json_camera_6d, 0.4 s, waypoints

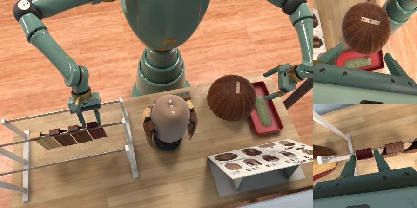R -254 73 983, 10 81 58, -98 19 -10, 48. L 488 -79 1114, -49 30 82, 18 -88 43, 110. Base. Camera 1205, 0 -43 -90
{"right": {"position": [-0.254, 0.073, 0.983], "rotation": [0.188, 0.562, -0.806, -0.977, 0.189, -0.096], "gripper": 0.048}, "left": {"position": [0.488, -0.079, 1.114], "rotation": [-0.851, -0.360, -0.383, 0.181, -0.885, 0.429], "gripper": 0.110}, "base": [0.000, 0.000, 0.000]}

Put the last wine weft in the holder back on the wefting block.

{"right": {"position": [-0.254, 0.073, 0.983], "rotation": [0.188, 0.561, -0.806, -0.977, 0.188, -0.097], "gripper": 0.008}, "left": {"position": [0.489, -0.080, 1.115], "rotation": [-0.851, -0.360, -0.383, 0.181, -0.885, 0.430], "gripper": 0.110}, "base": [0.000, 0.000, 0.000]}
